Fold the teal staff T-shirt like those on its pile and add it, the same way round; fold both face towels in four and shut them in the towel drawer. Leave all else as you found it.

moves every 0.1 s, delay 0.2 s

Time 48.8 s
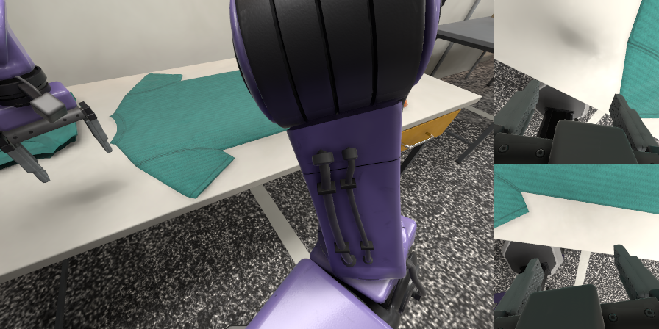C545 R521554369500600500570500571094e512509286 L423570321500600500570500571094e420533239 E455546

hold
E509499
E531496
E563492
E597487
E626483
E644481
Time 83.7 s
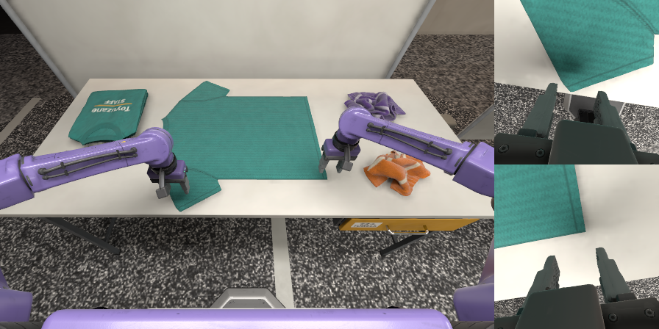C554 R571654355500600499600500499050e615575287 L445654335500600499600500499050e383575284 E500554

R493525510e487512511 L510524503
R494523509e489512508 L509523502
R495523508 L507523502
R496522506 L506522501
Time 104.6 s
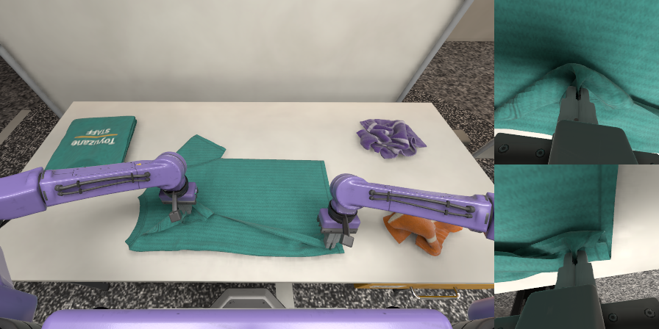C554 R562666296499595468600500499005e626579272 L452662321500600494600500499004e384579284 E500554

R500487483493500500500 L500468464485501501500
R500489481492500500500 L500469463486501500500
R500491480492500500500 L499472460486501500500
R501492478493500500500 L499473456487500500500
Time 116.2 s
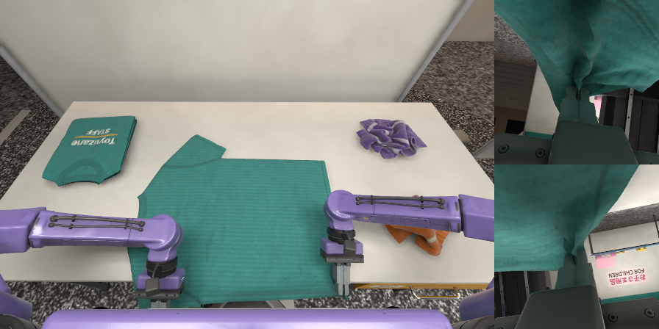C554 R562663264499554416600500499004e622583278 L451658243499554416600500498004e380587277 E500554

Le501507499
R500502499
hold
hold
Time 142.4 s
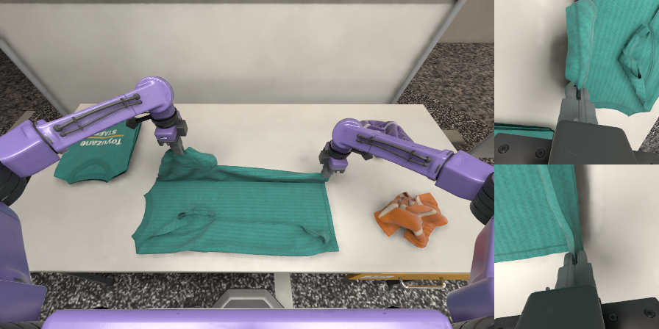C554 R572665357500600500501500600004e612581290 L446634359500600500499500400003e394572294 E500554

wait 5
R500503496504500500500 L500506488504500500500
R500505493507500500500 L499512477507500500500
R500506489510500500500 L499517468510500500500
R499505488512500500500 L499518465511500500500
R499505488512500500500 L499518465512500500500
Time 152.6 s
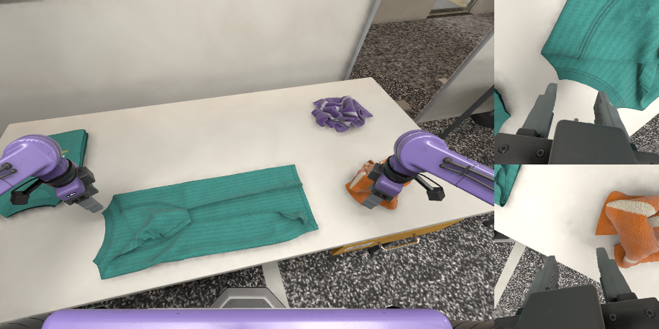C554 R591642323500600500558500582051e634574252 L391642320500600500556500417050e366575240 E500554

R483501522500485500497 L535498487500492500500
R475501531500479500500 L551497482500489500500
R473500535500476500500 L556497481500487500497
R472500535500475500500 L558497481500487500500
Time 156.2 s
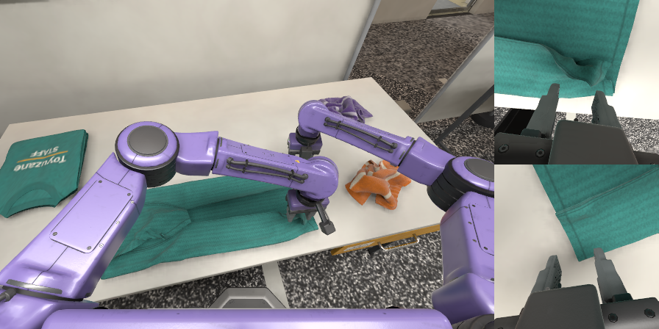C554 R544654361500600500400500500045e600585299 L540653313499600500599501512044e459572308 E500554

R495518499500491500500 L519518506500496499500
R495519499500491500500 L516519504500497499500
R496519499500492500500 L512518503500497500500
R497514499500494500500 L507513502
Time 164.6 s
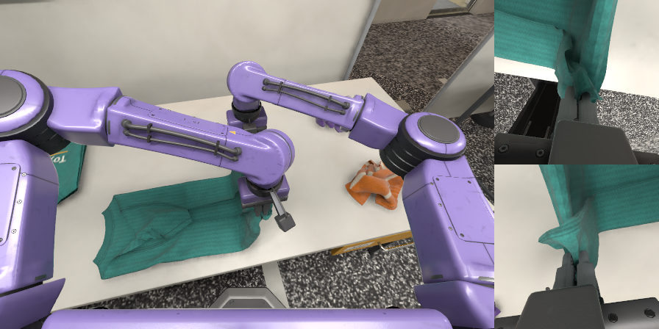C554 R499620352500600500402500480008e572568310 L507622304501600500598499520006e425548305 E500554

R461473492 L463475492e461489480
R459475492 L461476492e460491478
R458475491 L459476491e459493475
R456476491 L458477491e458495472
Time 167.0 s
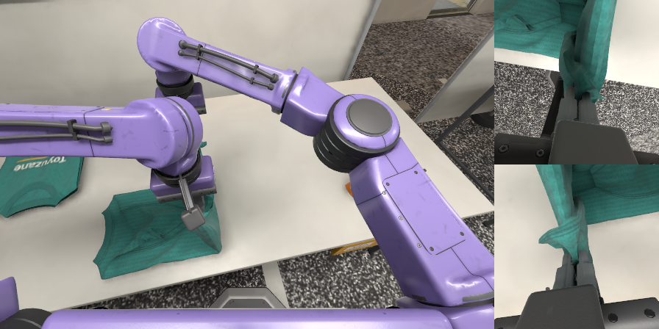C554 R466600345500600500402500480008e539557305 L475602298500600500598500520006e392543285 E500554

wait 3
R501500500500501500500 L501500500 B500500501
B500500502
R502500500 B500500503
R502499501 L501500500 B500500504
R503499501 L502500500500501500500 B500500506
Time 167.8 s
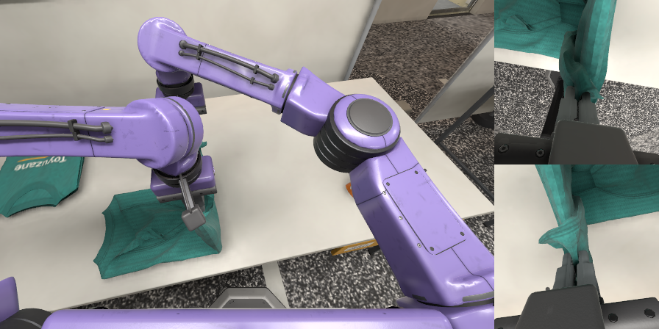C554 R466600345500600500402500481008e539557305 L475602298500600500598500520006e392543285 E500554

R504499501500501500500 L503500500 B500500507
R505500501 L503500501500502500500 B500500508
R507500502500502500500 L504500501 B500500509
R508500502 L505500501500502500500 B500500510
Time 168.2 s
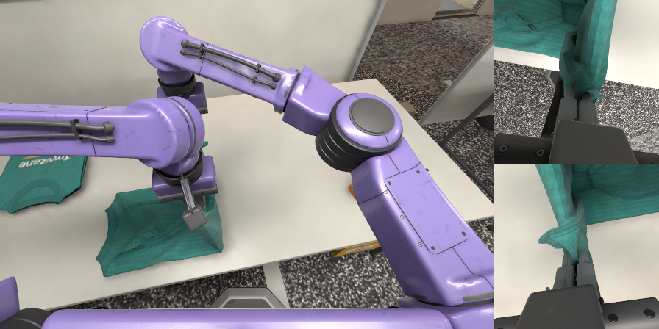C554 R467600345500600500402500481008e540557305 L476602298500600500598500519006e393542285 E500554

R510500503500502500500 L506500501500502500500 B500500511
R511500502500502500500 L507500502500503500500 B500500512
R512500503500503500500 L508500502500503500500 B500500513
R514499503500503500500e514502504 L509500502500503500500 B500500514
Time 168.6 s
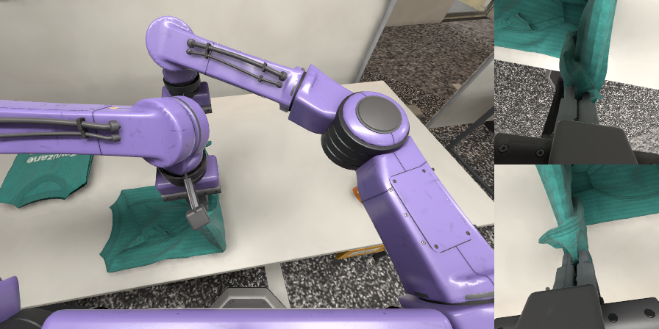C554 R469600346500600500401500483008e542556306 L477602298500600500599500517006e394542287 E500554

R515499503500504500500 L510500502500503500500 B500500515
R516499503500504500500 L510499502500503500500 B500500516
R517500503500504500500 L511500502500504500500 B500500516
R518500503500504500500 L511500502500504500500 B500500517
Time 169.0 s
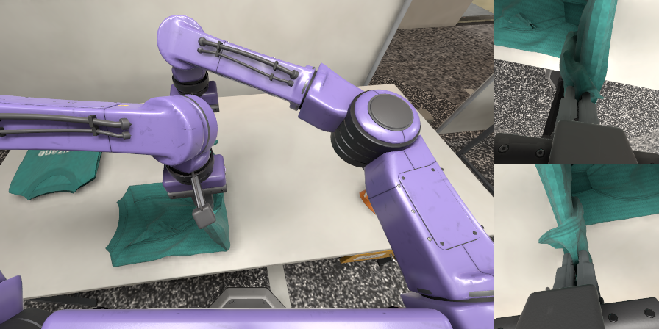C554 R474600347500600500401500486008e547556307 L480602299500600500599500514006e397542289 E500554

R520500503500504500500 L512500503500505500500 B500500518
R521500503500504500500 L513499503500505500500e511501509 B500500519
R522500504500505500500 L513499503500505500500e512502510 B500500520
R522500503500505500500 L514500502500505500500 B500500521
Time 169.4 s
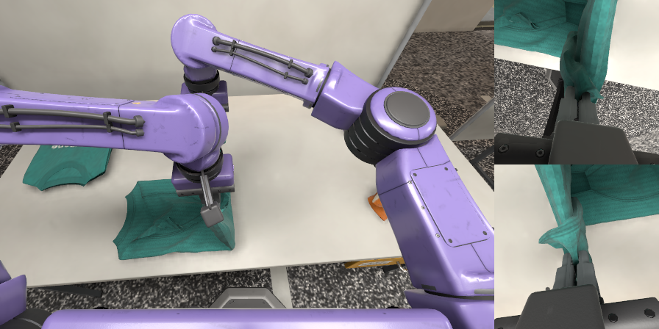C554 R479600348500600500400500491008e552556308 L483602300500600500600500509006e400541291 E500554

R523500503500505500500 L514500502500505500500 B500500522
R524500503500505500500 L515500502500505500500 B500500522
R526499502500506500500e523501501 L516500502500505500500 B500500523
R527499502499506500500 L517500502500506500500 B500500523
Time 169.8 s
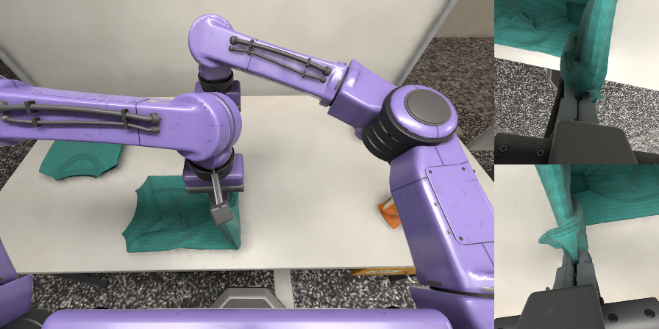C554 R487601349500600500400500497008e560555309 L488603301500600500600500503006e405541294 E500554

R528499501499506500500 L518500502500506499500 B500500524
R528500501500506500500 L518499502500506499500 B500500524
R529500501500506500500 L518500501500507499500 B500500525
R529500500500507500500 L518500501500507500500e518502509 B500500525
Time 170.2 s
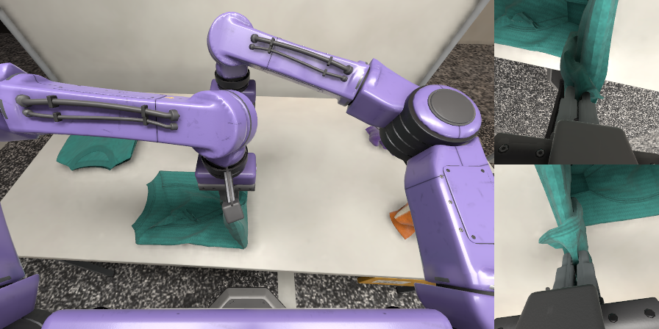C554 R494600350500600500400500502008e567556308 L493602301500600500600500498006e409541297 E500554

R530499500500507500500 L519500500500507500500e519503509 B500500526
R531500499500507499500 L519500500500507500500e519503509 B500500526
R531500499500507499500 L519500500500507500500e519502508 B500500526
R531500498499507499500 L520500500500507500500e520502508 B500500526
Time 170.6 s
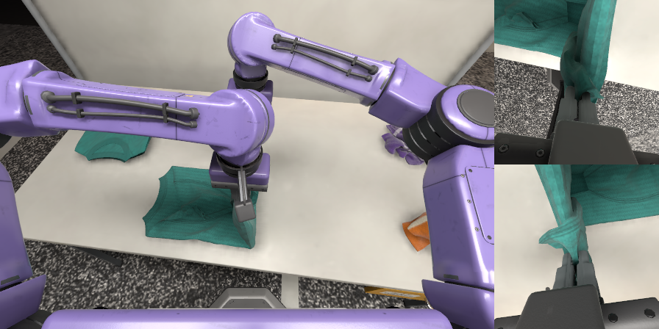C554 R503600350499600500400499510008e575555307 L499602302500600500600500490006e415541299 E500554

R532500497499507500500 L520500499500507500500 B500500527
R532500496500507500500 L520499499500507500500 B500500527
R532500496500507500500e529502490 L520500498500507500500 B500500527
R533499495500507500500e527502490 L521500498500507500500 B500500526
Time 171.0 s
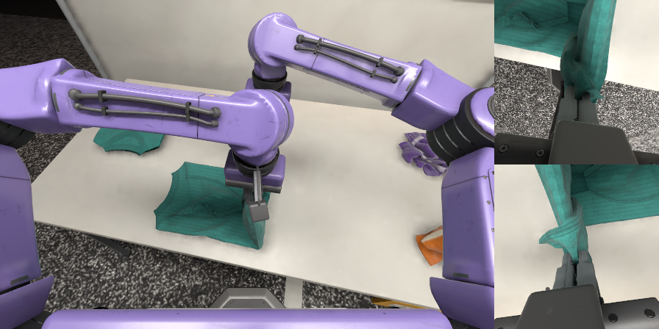C554 R514600349500600500402500518008e585554304 L505602301500600500598500482006e422542301 E500554

R533499495500507500500 L521500497500507500500 B500500526
R533499494500507500500 L521500497500507499500 B500500526
R532500494500507500500 L520500496500507499500 B500500527
R531500493500507500500 L520500496500507499500e519504504 B500500527
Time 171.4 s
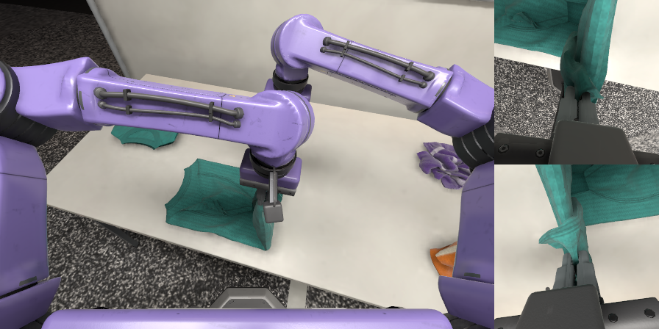C554 R523600348500600500403500524008e592555301 L511603301500600500597500475006e427542303 E500554

R531500492499507500500 L519499496501507500500e520504504 B500500526
R531500492499507500500 L520499496501507500500 B500500526
R532500491499508499500 L520500496500508500500 B500500526
R531500490500507499500 L520500495500507500500 B500500525
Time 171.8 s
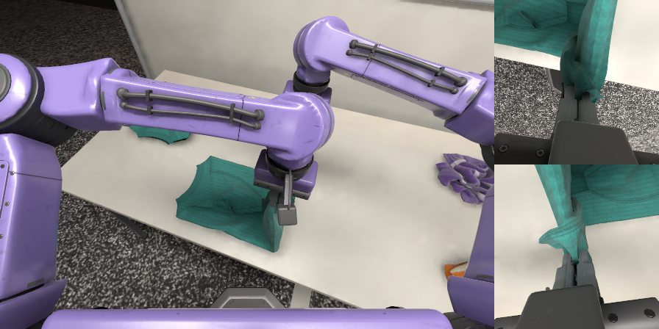C554 R533600346500600500405499532008e601555297 L517602300500600500595500468006e433542304 E500554

R530499490500507499500e523505483 L519500494500507500500 B500500524
R529499489500507500500e523505482 L519500494500507500500 B500500524
R529500489500507500500 L518500494500507500500 B500500524
R528500489500507500500 L518500494500507500500 B500500524
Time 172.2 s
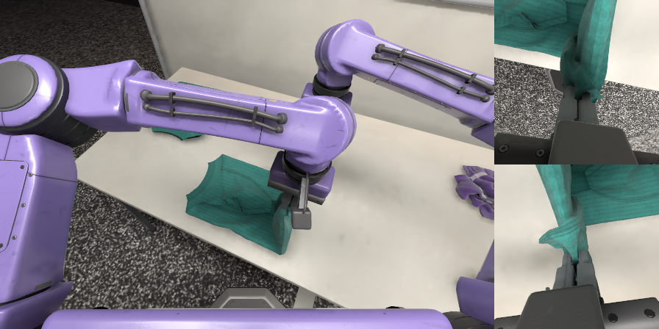C554 R542600343500600500408500539008e608555291 L523602298500600500592500461006e440543305 E500554

R527500489500506500500 L517500494500507500500 B500500523
R526500489500506500500 L517500493500506499500e517505500 B500500522
R526499488499506500500 L516500493500506499500e516505500 B500500521
R525500488499506500500 L516500493500506500500e516506500 B500500520
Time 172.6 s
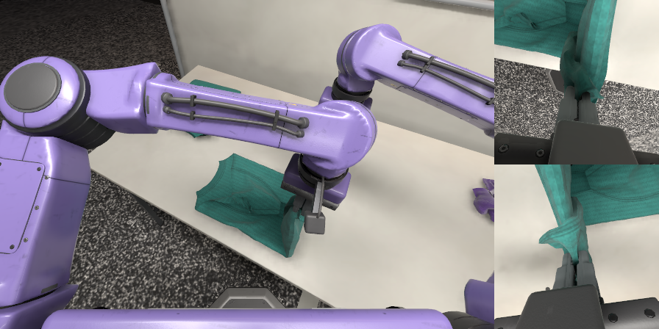C554 R551601340500600500411500546008e614556285 L529603296500600500589500454006e445544305 E500554

R524500488499506500500 L515499494500506500500 B500500520
R523500488500506500500 L515499493500506500500 B500500519
R522500489500506499500 L514500493500506500500 B500500519
R521499489500506499500 L513500493500505500500 B500500517
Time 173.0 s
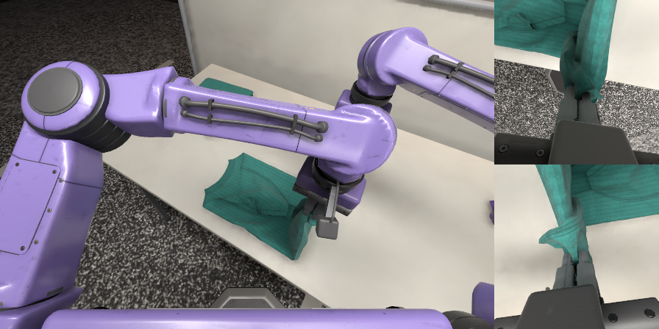C554 R559600336500600500414500551008e620557279 L534602295500600500586500449006e450545305 E500554

R520499489500505500500 L513500493500505500500 B500500516
R519500488500505500500 L512500493500505500500 B500500515
R518500489500505500500 L512500494500505500500 B500500515
R517500489500504500500 L511500494500504500500 B500500514
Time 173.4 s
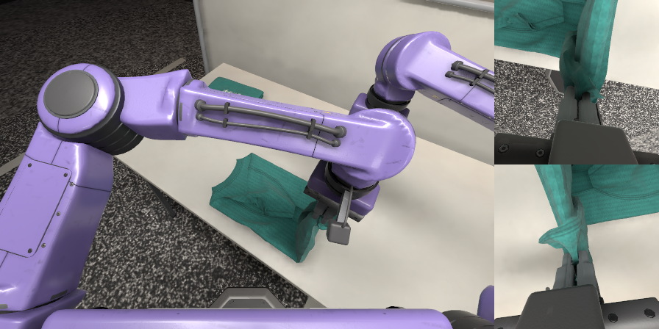C554 R566600333500600500417500556008e624558274 L538602292500600500583500444006e455545304 E500554

R516500490500504500500 L510500494500504499500 B500500513
R514500490500504500500 L509500494500504499500 B500500512
R513500491 L508500494500504500500e509504499 B500500511
R512499491499503500500 L508499495500503500500e509504499 B500500509
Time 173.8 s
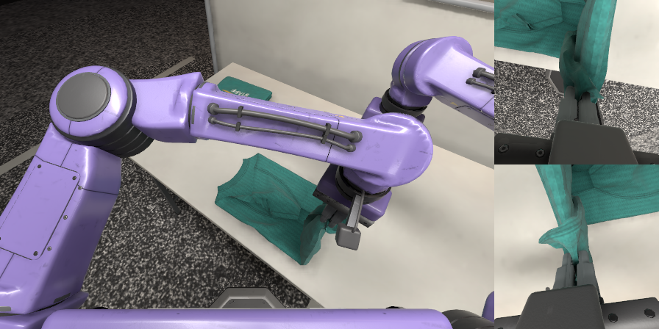C554 R571600329500600500420500560008e627560268 L541603291500600500580500440006e458545303 E500554

R511499492499503500500 L507500495500503500500 B500500508
R511500492500503500500 L507500496500503500500 B500500507
R510500494500503499500 L506500496500503500500 B500500507
R508500494 L505499496 B500500505
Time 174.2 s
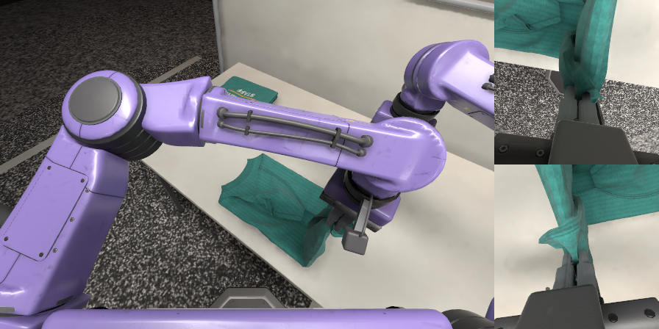C554 R575600326500600500423500563008e629561264 L544603289500600500577500437006e461547302 E500554

R507500495500502499500 L504499496500502500500 B500500504
R505500495500502500500 L503500497 B500500503
R505500496 L503500498500502500500
R504499497
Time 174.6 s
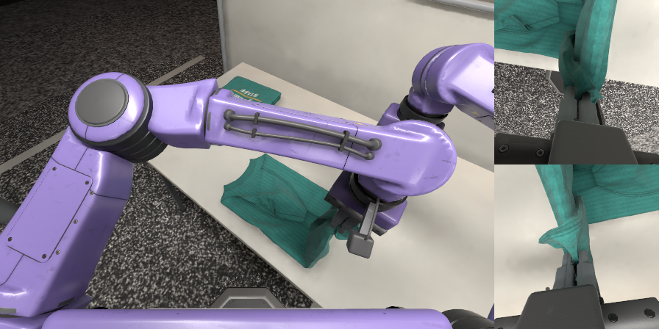C554 R577601325500600500424500565008e630562262 L546603288500600500576500435006e463547302 E500554

R503499498500501500500 L502500499
R502499498 L502500499
L501500499
hold
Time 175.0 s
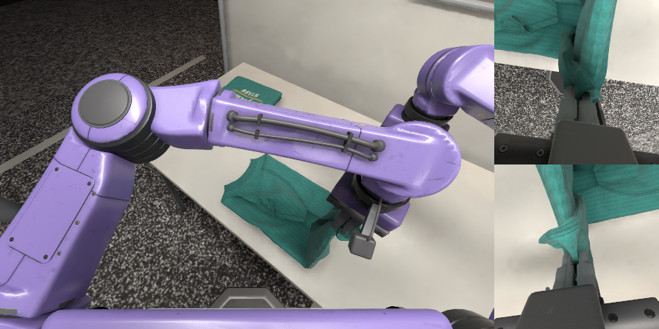C554 R579600324500600500425500566008e631563260 L546603287500600500575500434006e464547301 E500554

R500500500
R500500500
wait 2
R491495507499499499500 L493494505500499500500
R482492514499498499500 L485491511500498499500
R473497521498498498500 L477495518499498498500
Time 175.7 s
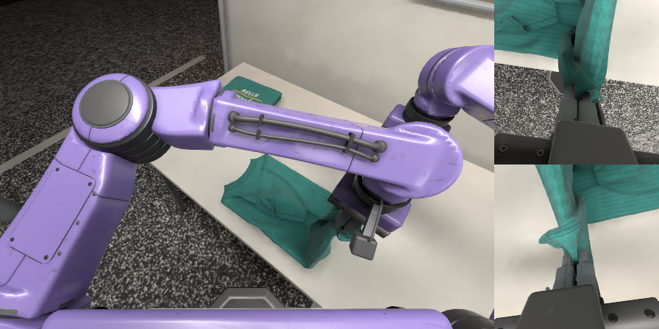C554 R579600324500600500425500566008e631563260 L547603287500600500575500434006e464547301 E500554

R468506525 L471505523498499498500e466509513
R467514526498499497500 L469513525497499498500e464516515
R468518526 L470518525497500498500e464520514
R470520525498500497500 L471520524498500498500e464520512
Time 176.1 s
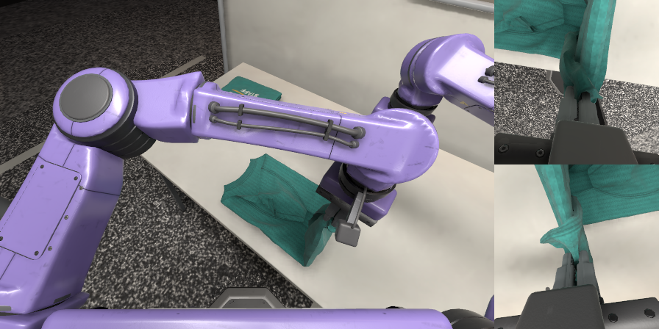C554 R572600329502600498424502565008e627559268 L541601292502600499576498435006e457546303 E500554

R471521524498500498500 L472521523498500497500e465521510
R472522523498500497500 L472521522498500497500e466520508
R473522523498500497500 L473521522e467522507
R474523522 L474522521498500498500
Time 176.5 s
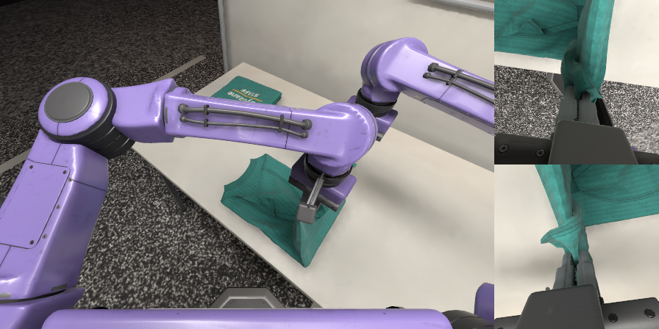C554 R563605337504600496424506564008e619557280 L532607299504600496576495435006e446553307 E500554

R475523521498500498500 L475522520498500498500
R475524520498500498500 L476523520497500497500
R477523519498500497500 L478522518
R482517514 L483517514
